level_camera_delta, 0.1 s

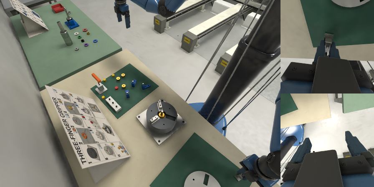R -136 535 967, 0 100 0, -58 0 81, 94. L 392 700 76, 1 100 0, -48 0 88, 16. Base. Camera 763, -4 82 57, 100 5 0

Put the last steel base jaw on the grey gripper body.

R500501501 L464486534501514500494 B500500500
